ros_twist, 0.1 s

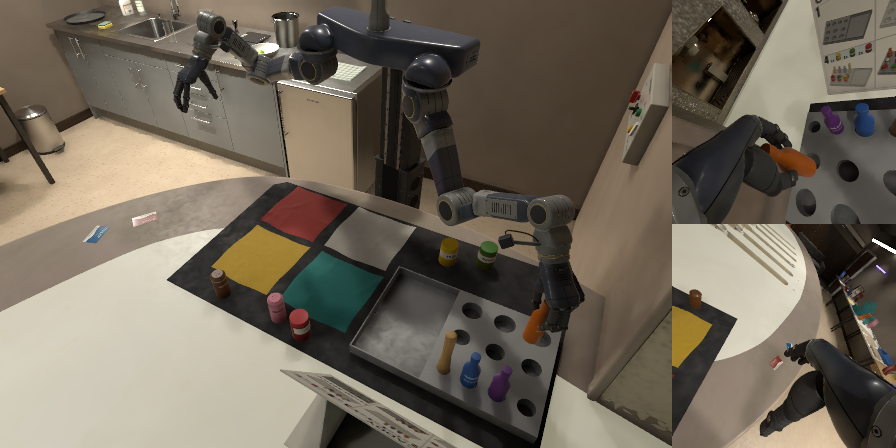R 419 -420 390, 0 0 -100, 100 0 0, 96, tips 15 -12 123, 21 106 124, 4 106 125, -13 107 122, -28 104 102. L 327 722 202, 0 -2 -100, -60 -80 1, 31, tips 15 -22 124, 24 -67 126, 6 -68 125, -10 -42 56, -22 -42 51. Base. Camera 1011 797 989, -51 -53 -67, -69 72 -4

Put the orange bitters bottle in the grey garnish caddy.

right_twist: {linear: {x: 0.000, y: 0.000, z: 0.000}, angular: {x: 0.00, y: 0.00, z: 0.00}}
right_gripper: {position: 0.096}
right_thumb: {thumb_x: 0.000, thumb_y: 0.000, thumb_z: 0.000}
right_index: {index_x: 0.000, index_y: 0.000, index_z: 0.000}
right_middle: {middle_x: 0.000, middle_y: 0.000, middle_z: 0.000}
right_ring: {ring_x: 0.000, ring_y: 0.000, ring_z: 0.000}
right_little: {little_x: 0.000, little_y: 0.000, little_z: 0.000}
left_twist: {linear: {x: 0.175, y: 0.104, z: -0.007}, angular: {x: 0.02, y: 0.03, z: 0.03}}
left_gripper: {position: 0.016}
left_thumb: {thumb_x: 0.000, thumb_y: 0.000, thumb_z: 0.000}
left_index: {index_x: 0.000, index_y: 0.000, index_z: 0.000}
left_middle: {middle_x: 0.000, middle_y: 0.000, middle_z: 0.000}
left_ring: {ring_x: 0.000, ring_y: 0.000, ring_z: 0.000}
left_little: {little_x: 0.000, little_y: 0.000, little_z: 0.000}
cmd_vel: {linear: {x: 0.000, y: 0.000}, angular: {z: 0.00}}
